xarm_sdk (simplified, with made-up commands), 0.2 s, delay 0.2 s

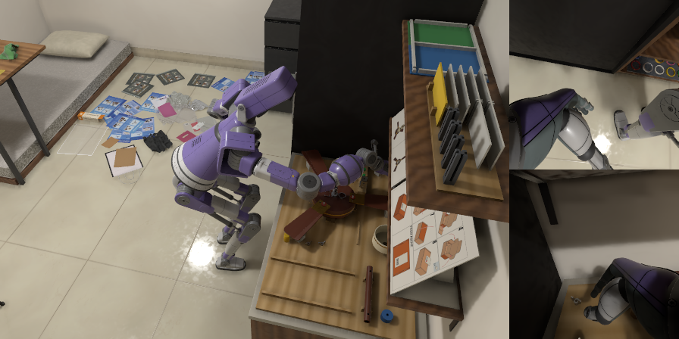R 789 -148 858, 32 51 -80, 85 -53 -1, 9, tips 15 29 125, 15 63 125, 6 44 75, -10 40 66. L 122 313 439, -59 -53 -61, -65 -13 75, 96, tips 15 12 123, 21 -106 124, 4 -106 125, -13 -107 122. Base. Camera 157 -1440 2181, 0 71 -71, 100 -1 -1
right.set_servo_cartesian([789.4, -147.5, 857.8, -179.5, -37.1, 57.7])
right.set_gripper_position(82)
right.move_thumb(15.1, 29.4, 124.5)
right.move_index(15.2, 63.3, 125.5)
right.move_middle(5.8, 44.0, 74.6)
right.move_ring(-9.9, 40.1, 66.3)
left.set_servo_cartesian([122.3, 312.7, 438.6, 129.0, -15.7, -60.7])
left.set_gripper_position(850)
left.move_thumb(15.1, 12.0, 123.1)
left.move_index(21.1, -105.7, 124.2)
left.move_middle(4.0, -106.2, 125.3)
left.move_ring(-12.5, -106.9, 121.6)
base.move(0.0, 0.0, 0.0)

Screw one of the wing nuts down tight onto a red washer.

right.set_servo_cartesian([819.3, -134.2, 834.9, -179.9, -38.1, 48.8])
right.set_gripper_position(85)
right.move_thumb(14.4, 29.6, 124.5)
right.move_index(14.9, 64.1, 125.6)
right.move_middle(5.7, 43.8, 74.1)
right.move_ring(-9.9, 40.1, 65.7)
left.set_servo_cartesian([122.3, 312.7, 438.8, 129.0, -15.7, -60.7])
base.move(0.0, 0.3, 0.0)
